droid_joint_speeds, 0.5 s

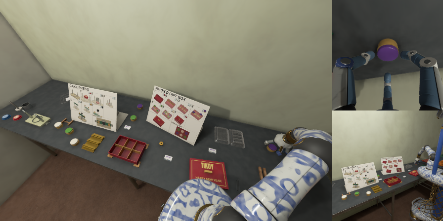R joints 40 67 6 61 0 31 -76, 627 -394 43, 34 -14 -93, 76 63 18, 66, tips 0 -41 146, 35 20 147, -36 21 146. Torso joints 588. Base. Camera 16 176 812, 65 21 -73, 31 -95 0

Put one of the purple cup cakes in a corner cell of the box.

[0.00, 0.00, 0.00, -0.01, 0.00, 0.00, 0.00, 0.68, 0.000, 0.024, 0.000, -0.021, -0.013, 0.000, 0.019, -0.012, 0.000, 0.000, 0.000, 0.000, 0.000]
